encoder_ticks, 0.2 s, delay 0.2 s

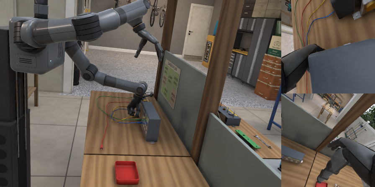R joints 95 44 -62 86 -111 88 -119, 585 22 511, 0 0 -100, 100 0 0, 96, tips 17 -13 122, 29 106 123, 6 107 125, -18 107 121. L joints 25 20 -9 63 26 -99 132, 549 327 39, 15 -50 -85, 61 -63 48, 0, tips 16 -34 107, 25 -55 108, 6 -45 63, -14 -43 56. Torso joints 869. Base. Camera 590 -1209 705, -1 95 -30, 99 5 13
3130,2551,1345,3031,780,3049,691,96,17,-13,122,29,106,123,6,107,125,-18,107,121,2331,2280,1943,2759,2347,925,3549,0,16,-34,107,25,-55,108,6,-45,63,-14,-43,56,869,0,0,2048

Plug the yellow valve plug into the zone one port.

3129,2551,1345,3030,780,3048,690,96,17,-13,122,29,106,124,6,107,125,-18,107,121,2340,2279,1941,2748,2345,933,3551,0,21,-50,99,24,-41,99,6,-44,64,-13,-43,56,869,0,0,2048
